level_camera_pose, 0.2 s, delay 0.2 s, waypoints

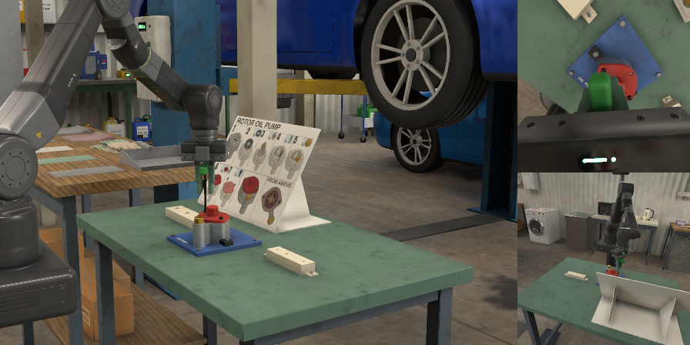R -137 365 1721, 0 100 0, 100 0 -9, 17. Base. Camera 1298, 0 19 98, 100 1 0
R466591680500600500600500491017 B500500500

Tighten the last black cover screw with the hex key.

R466592680500600500600500498000
